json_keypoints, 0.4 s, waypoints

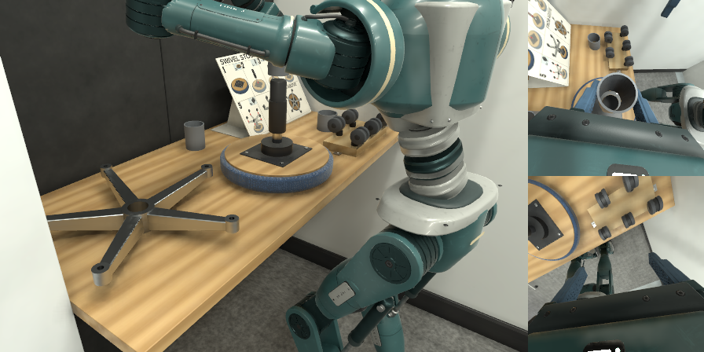R 296 -284 344, 0 0 -100, 0 -100 0, 110. L 405 32 358, -2 -71 -71, -100 2 0, 56. Base. Camera -375 756 507, 68 -58 -45, -65 -76 1
{"right": {"points": [295.7, -283.8, 464.2, 295.8, -218.7, 344.2, 295.8, -348.7, 344.2]}, "left": {"points": [406.5, 117.3, 443.4, 366.7, 33.2, 358.6, 442.5, 31.7, 358.4]}, "base": [0.0, 0.0, 0.000]}

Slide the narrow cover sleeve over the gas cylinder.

{"right": {"points": [296.0, -283.7, 464.1, 296.1, -218.7, 344.1, 296.0, -348.7, 344.1]}, "left": {"points": [403.6, 118.6, 310.7, 368.4, 35.0, 225.1, 435.8, 33.7, 225.3]}, "base": [-0.2, 0.0, 0.000]}
